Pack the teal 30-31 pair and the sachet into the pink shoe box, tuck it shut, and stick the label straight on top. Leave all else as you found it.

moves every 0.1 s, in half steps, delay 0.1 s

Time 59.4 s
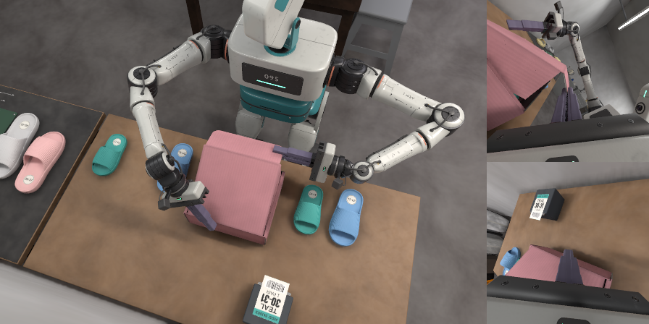C564 R473770321547578459416554508000e419720420 L518747377404500529509405529002e647734394

R513518499
R504506499
hold
L500500500500500500500
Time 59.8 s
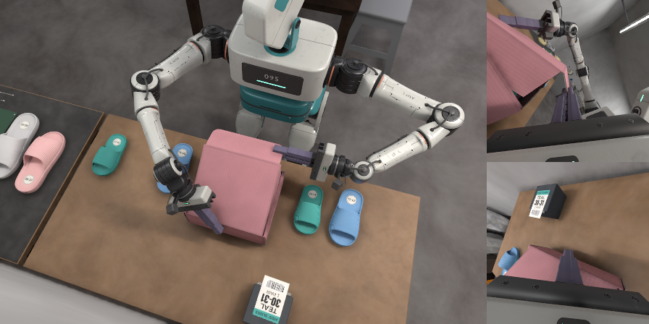C564 R476774320547578459417555508000e420722419 L518746377405500530508404526008e647734394

hold
hold
hold
L530496489504500499500
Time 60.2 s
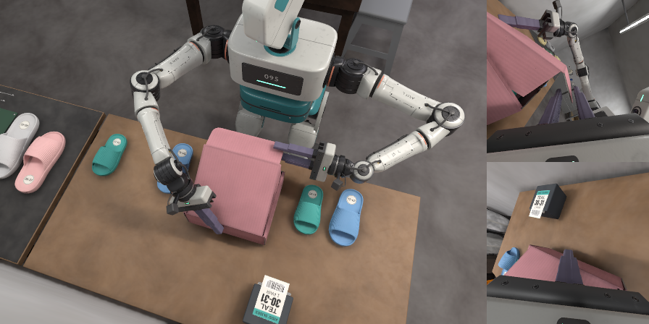C564 R476774320547578459417555508000e420722419 L518747377405500530508404526031e647734394

L557492480509500496491
L561480481505496489500
L544468489495492480477
L513458506481488472500
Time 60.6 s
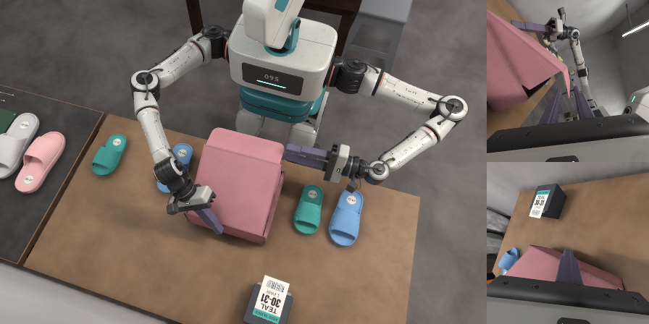C564 R476774320547578459417555508000e420722419 L528743374404505527502403523031e651734401

L483458516470486465476
L445474529467484462500
L413492539466482464495e465440445
L399500545468482466500e442400431
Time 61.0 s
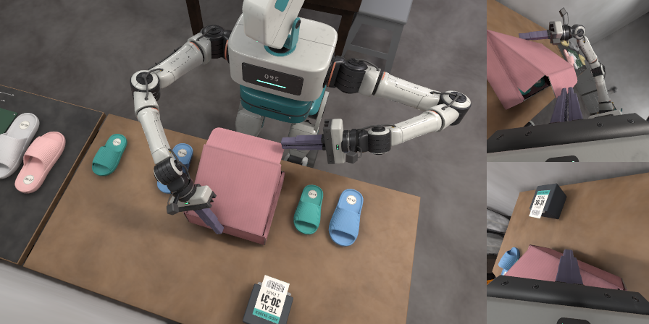C564 R476774320547578459417555508000e420722419 L521737378407534513474413543000e652731402

L401504544469484469500
L416516535478488475500
L432532521486492484500
L455544505492496492500
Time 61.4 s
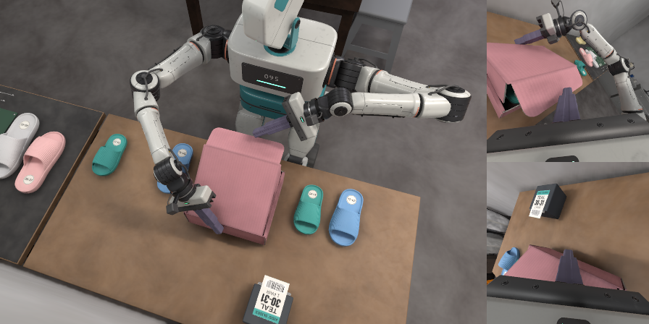C564 R476774320547578459417555508000e420722419 L502739387416554494452432555000e636707389

L473552491
L487552478
L491550471
L490542462e486510484
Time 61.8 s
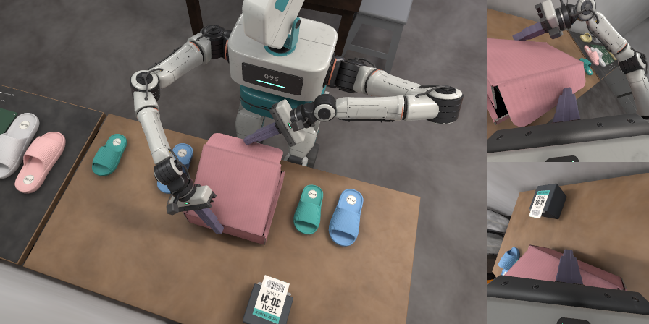C564 R476774320547578459417555508000e420722419 L496749384417555493451434556000e627700384

L489538458e484506483
L491536464
L496536478
L500538492
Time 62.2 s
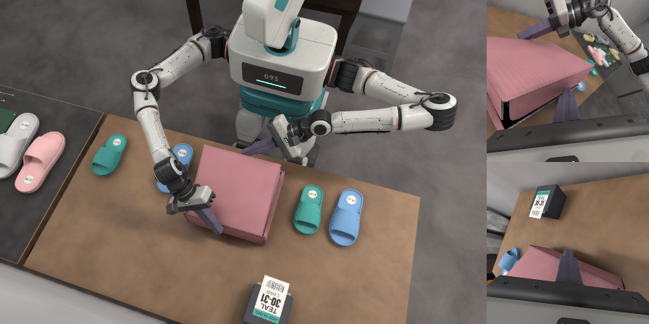C564 R476773320547578459417555508000e420722419 L494757378417555493451434557000e624703381

L502542501
L505542505
L504538507
L503524503e498518491
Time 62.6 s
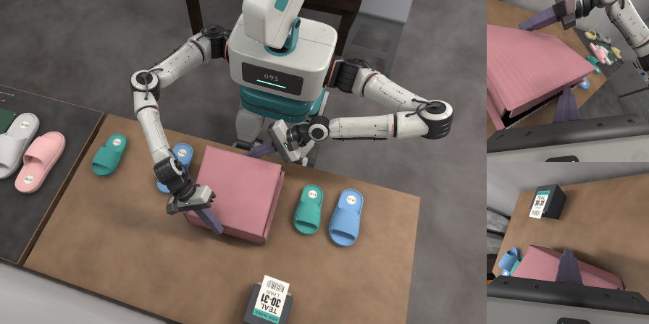C564 R476773320547578459417555508000e420722419 L494765379417555493451434557000e623708378

L502510499e499504498
hold
hold
R486474513 L533496499502498499500
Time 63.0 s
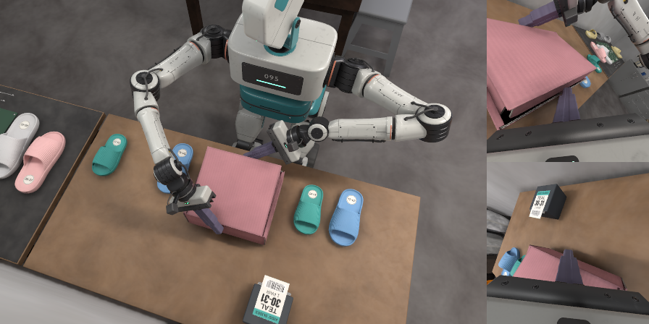C564 R476773320547578459417555508000e420722419 L495767380417555493451434557000e623710376

R475448524 L564488501507500498511e571512550
R488442536 L570484492509502498500e583542553
R509458544 L564490484511504497500e570560546
R518468548 L561492479513506497500e559564543
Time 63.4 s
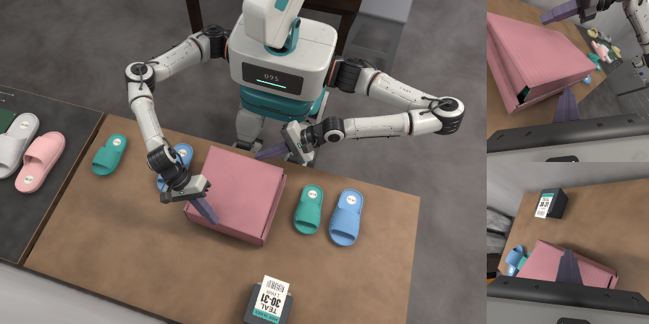C564 R474764326547578459417555508000e416718423 L507765379417556496451431553000e635714384

R524464556e480466536 L568490477515506498515e552558545
R538456574e480456544 L587488463519506497500
R550450592500498500500 L599486446523506500506
R553450601 L593490425523502506500
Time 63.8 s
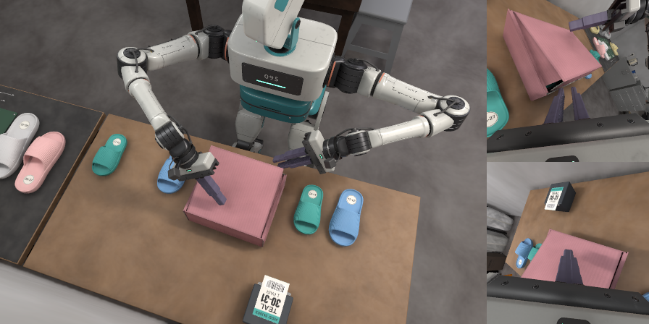C564 R481755340547578458417555508000e412710432 L524763372418557507452426546025e647727395

R550460600 L572496403520496512500
R542486592 L546504384516488517500
R533512579 L524510374514482518500
R524534564502498499500 L509516368511480520500
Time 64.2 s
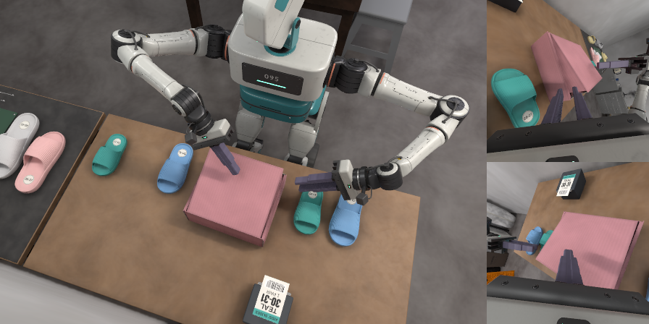C564 R491750361547578458416554507000e408703443 L537762350412547510459415532024e649731398

R516548550 L501518366509478521500e465500451
R510556532 L497518365508474523500e460506448
R507558519 L497518367508474523500e454514446
R503552511 L499518365509474521500e447524442
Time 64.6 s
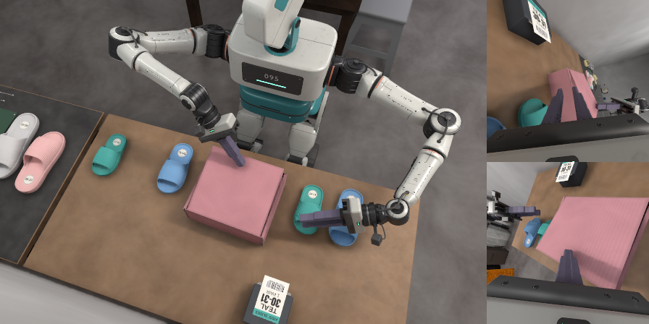C564 R494760370548578459417555507000e404704447 L538765322405531499470407520024e642732387

R500542506 L498520367509476521500e437528442
R501532504e501504496 L493522374509478521500e428538443
R501526502 L486528389509480519500e423546448
L476534419508486515500
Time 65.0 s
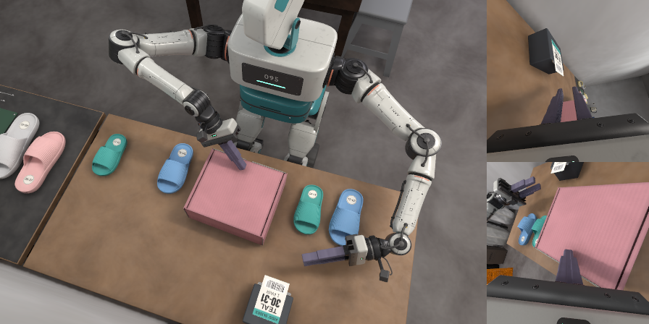C564 R494768371548578459417555507000e404707446 L537769294402516485483402509024e628738375

R499506502 L472534449506492510500
L480522476
L491508494502498501500
hold
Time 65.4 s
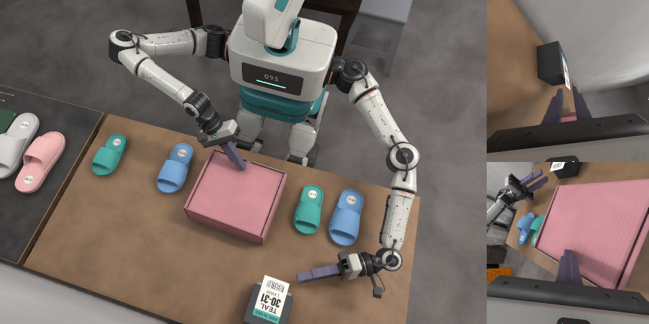C564 R494769372548578459417555507000e404707446 L533775285402510481489401505024e615746368

hold
R497470495501500502500 L479504492
R487444488503502505500 L458506487
R459448466506508516500 L451504489
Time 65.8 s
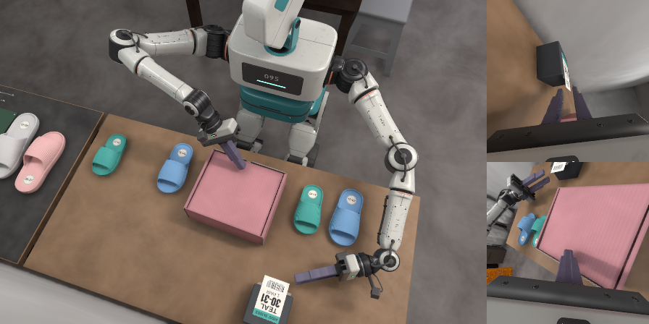C564 R494765371547579460416554507000e404706446 L530775284402510481489401504024e613746367

R430464444511514528500 L461502492
R417474432516518533500 L477500494
R412480433515520535500
R424486442513516530500
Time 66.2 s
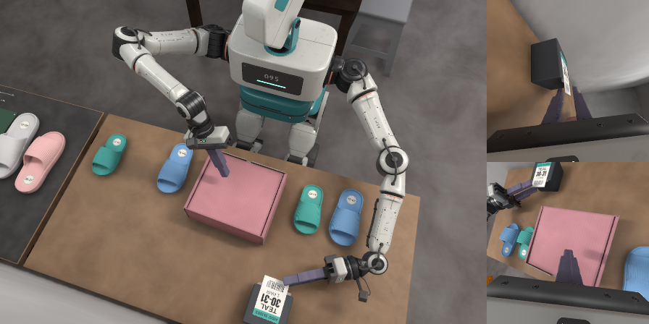C564 R478758359526590464409535521000e410699441 L523776282402510481489401504024e607747365

R442488455508512523500e541474472 L502500501500500500476
R465494476505508514500e527482484 L500500500
hold
hold
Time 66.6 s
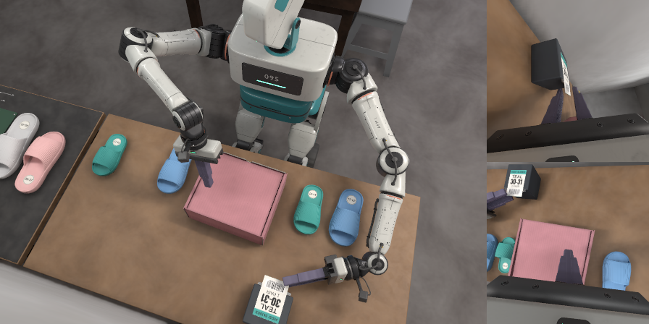C564 R468755352510594468407520530000e418694435 L523776282402510481489401504024e607747365

hold
hold
hold
hold
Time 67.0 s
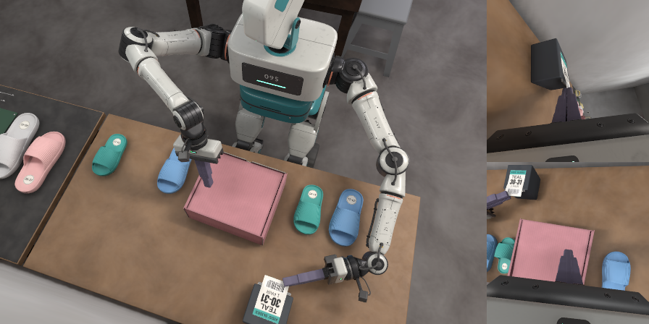C564 R468755352510594468407520530000e419694435 L523775282402510481489401504000e607747365

hold
L501478504
L504452509
R500500500 L506432516502500499500
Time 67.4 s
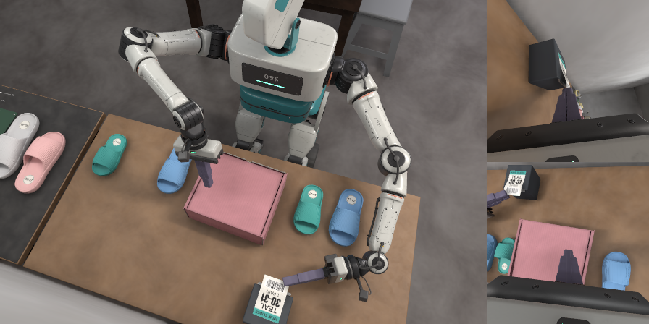C564 R468756352510594468407520530000e419694435 L523772282402510481489401504000e608746365

L507428520503500495500
L498430539503502495500e551442520
L488436559505502495500
L476462583506502493500
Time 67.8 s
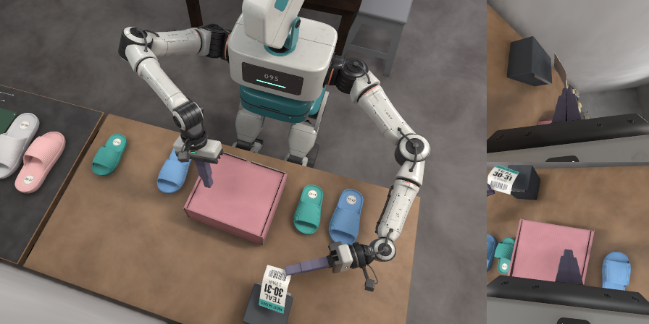C564 R468755352510594468407520530000e419694435 L523757289403514481486401502000e618736369

L463488600506502493500
L456502608503504495500
L453504612503504495500
L453506612505502495500
